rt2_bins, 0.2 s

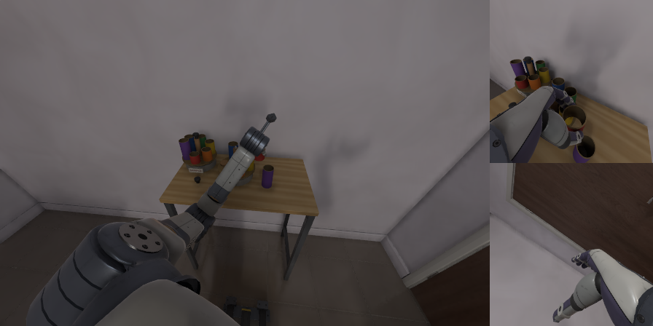R 536 -244 412, 88 47 11, 46 -88 5, 96, tips 15 -12 123, 21 106 124, 4 106 125, -13 107 122, -28 104 102. L 614 404 202, 64 -8 -77, -12 -99 0, 45, tips 15 -15 124, 24 -75 125, 6 -76 125, -10 -42 56, -22 -41 51. Head 41 37. Camera 116 57 588, 61 52 -60, 65 -76 0

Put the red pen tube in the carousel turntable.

0 128 128 128 128 128 128 0 128 128 128 128 128 128 128 128 128 128 128 128 128 128 128 108 160 136 129 129 128 174 128 128 128 128 128 128 128 128 128 128 128 128 128 128 128 128 128
